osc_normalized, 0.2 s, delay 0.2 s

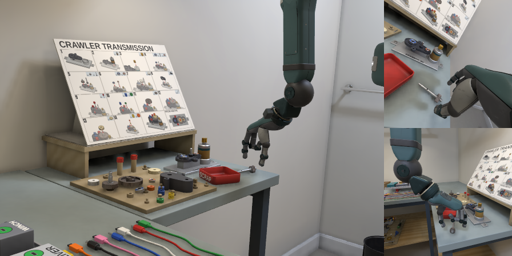R 453 -199 42, 9 6 -99, 80 -60 4, 39, tips 15 12 124, 15 88 126, 6 44 74. Base. Camera 125 1036 336, 39 -91 -17, -92 -40 5

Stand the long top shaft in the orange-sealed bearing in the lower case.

[0.000, 0.006, -0.007, 0.008, -0.010, -0.013, 0.60, -0.001, -0.009, 0.001, 0.000, -0.053, 0.000, 0.000, 0.000, 0.000, 0.000, 0.000, 0.000]
